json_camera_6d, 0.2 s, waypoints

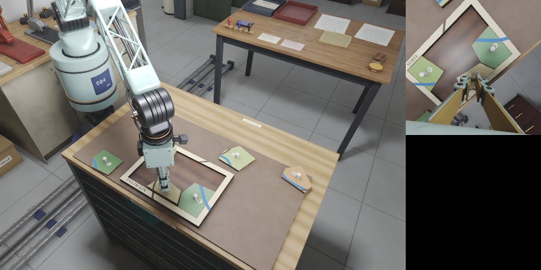R -130 165 967, -1 70 72, 12 71 -69, 13. Base. Camera 882, 1 -70 -72
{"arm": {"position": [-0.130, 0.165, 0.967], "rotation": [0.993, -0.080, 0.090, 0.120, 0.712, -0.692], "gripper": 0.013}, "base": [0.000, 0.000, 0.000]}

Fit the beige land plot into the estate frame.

{"arm": {"position": [-0.130, 0.169, 0.971], "rotation": [0.993, -0.080, 0.090, 0.120, 0.711, -0.693], "gripper": 0.000}, "base": [0.000, 0.000, 0.000]}
